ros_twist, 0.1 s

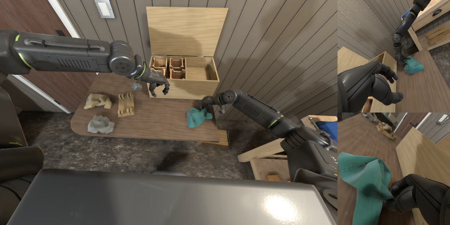R 539 -200 21, 0 0 -100, 54 84 0, 12, tips 13 26 105, 20 50 106, 5 52 105, -8 34 55, -18 33 50. L 448 58 252, 0 0 -100, -48 88 0, 30, tips 12 -18 104, 20 -60 105, 5 -61 105, -8 -34 55, -18 -32 50. Base. Head 3 57. Camera 123 3 614, 54 3 -84, 5 -100 0

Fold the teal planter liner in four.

right_twist: {linear: {x: 0.000, y: 0.000, z: 0.000}, angular: {x: 0.00, y: 0.00, z: 0.00}}
right_gripper: {position: 0.003}
right_thumb: {thumb_x: 0.000, thumb_y: 0.015, thumb_z: 0.000}
right_index: {index_x: 0.000, index_y: -0.018, index_z: 0.001}
right_middle: {middle_x: 0.000, middle_y: -0.016, middle_z: 0.000}
right_ring: {ring_x: 0.000, ring_y: 0.000, ring_z: 0.000}
right_little: {little_x: 0.000, little_y: 0.000, little_z: 0.000}
left_twist: {linear: {x: 0.000, y: 0.000, z: 0.000}, angular: {x: 0.00, y: 0.00, z: 0.00}}
left_gripper: {position: 0.030}
left_thumb: {thumb_x: 0.000, thumb_y: 0.000, thumb_z: 0.000}
left_index: {index_x: 0.000, index_y: 0.000, index_z: 0.000}
left_middle: {middle_x: 0.000, middle_y: 0.000, middle_z: 0.000}
left_ring: {ring_x: 0.000, ring_y: 0.000, ring_z: 0.000}
left_little: {little_x: 0.000, little_y: 0.000, little_z: 0.000}
cmd_vel: {linear: {x: 0.000, y: 0.000}, angular: {z: 0.00}}
head: {pan: 0.00, tilt: 0.00}
